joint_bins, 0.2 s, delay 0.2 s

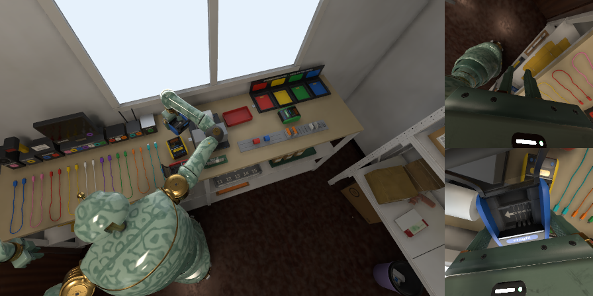R joints 105 84 -77 97 144 -136 -116, 427 -514 1014, 0 0 -100, 0 100 0, 107. L joints 139 80 -114 129 -117 119 -84, 374 350 996, -1 0 -100, 100 -3 -1, 23. Torso joints 250. Base. Camera -209 -152 2043, 28 -36 -89, -75 -66 3

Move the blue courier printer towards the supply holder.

128 128 128 128 128 128 127 226 128 128 128 128 128 128 128 53 128 117 105 124
